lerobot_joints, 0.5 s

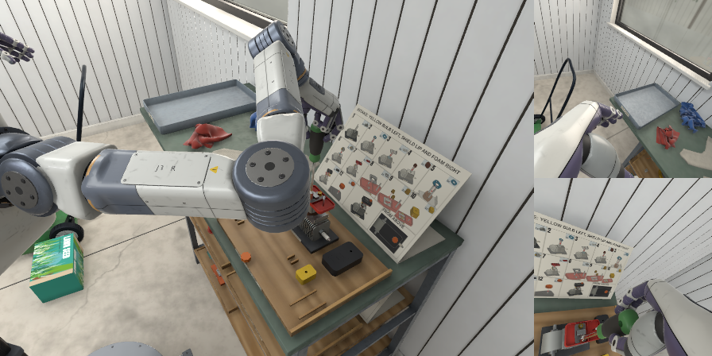R joints -14 93 31 105 59 -108 89, 422 -594 355, 0 0 -100, 12 -99 0, 27, tips 15 25 124, 24 66 125, 7 67 125, -10 42 56, -22 42 51. L joints 47 71 -15 121 80 -73 85, 519 273 437, 25 -72 -64, -91 -41 11, 96, tips 15 12 123, 21 -106 124, 4 -106 125, -13 -107 122, -28 -104 102. Torso joints 789. Camera -219 -630 739, 75 18 -63, 23 -97 0
{"right_j1.pos": -14.2, "right_j2.pos": 93.2, "right_j3.pos": 30.9, "right_j4.pos": 104.7, "right_j5.pos": 58.8, "right_j6.pos": -108.2, "right_j7.pos": 88.8, "right_grip.pos": 28, "right_thumb_x.pos": 14.8, "right_thumb_y.pos": 24.6, "right_thumb_z.pos": 124.2, "right_index_x.pos": 24.1, "right_index_y.pos": 66.4, "right_index_z.pos": 125.3, "right_middle_x.pos": 6.5, "right_middle_y.pos": 67.4, "right_middle_z.pos": 125.1, "right_ring_x.pos": -10.2, "right_ring_y.pos": 42.4, "right_ring_z.pos": 56.2, "right_little_x.pos": -22.0, "right_little_y.pos": 41.7, "right_little_z.pos": 51.0, "left_j1.pos": 47.2, "left_j2.pos": 71.0, "left_j3.pos": -15.0, "left_j4.pos": 121.4, "left_j5.pos": 79.7, "left_j6.pos": -72.9, "left_j7.pos": 85.2, "left_grip.pos": 100, "left_thumb_x.pos": 15.0, "left_thumb_y.pos": 12.0, "left_thumb_z.pos": 123.1, "left_index_x.pos": 21.1, "left_index_y.pos": -105.6, "left_index_z.pos": 124.2, "left_middle_x.pos": 4.0, "left_middle_y.pos": -106.2, "left_middle_z.pos": 125.3, "left_ring_x.pos": -12.6, "left_ring_y.pos": -106.9, "left_ring_z.pos": 121.5, "left_little_x.pos": -28.2, "left_little_y.pos": -104.4, "left_little_z.pos": 102.2, "t1.pos": 789.1}

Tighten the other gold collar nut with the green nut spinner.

{"right_j1.pos": -8.6, "right_j2.pos": 74.7, "right_j3.pos": 43.5, "right_j4.pos": 106.2, "right_j5.pos": 59.2, "right_j6.pos": -97.2, "right_j7.pos": 32.5, "right_grip.pos": 40, "right_thumb_x.pos": 14.7, "right_thumb_y.pos": 20.1, "right_thumb_z.pos": 124.2, "right_index_x.pos": 24.6, "right_index_y.pos": 73.7, "right_index_z.pos": 125.4, "right_middle_x.pos": 6.5, "right_middle_y.pos": 73.2, "right_middle_z.pos": 125.2, "right_ring_x.pos": -10.1, "right_ring_y.pos": 41.1, "right_ring_z.pos": 59.9, "right_little_x.pos": -21.2, "right_little_y.pos": 39.0, "right_little_z.pos": 56.0, "left_j1.pos": 47.1, "left_j2.pos": 71.0, "left_j3.pos": -15.0, "left_j4.pos": 121.2, "left_j5.pos": 79.8, "left_j6.pos": -72.8, "left_j7.pos": 84.9, "left_grip.pos": 100, "left_thumb_x.pos": 15.0, "left_thumb_y.pos": 12.0, "left_thumb_z.pos": 123.1, "left_index_x.pos": 21.1, "left_index_y.pos": -105.6, "left_index_z.pos": 124.2, "left_middle_x.pos": 4.0, "left_middle_y.pos": -106.2, "left_middle_z.pos": 125.3, "left_ring_x.pos": -12.6, "left_ring_y.pos": -106.9, "left_ring_z.pos": 121.5, "left_little_x.pos": -28.2, "left_little_y.pos": -104.4, "left_little_z.pos": 102.2, "t1.pos": 788.6}
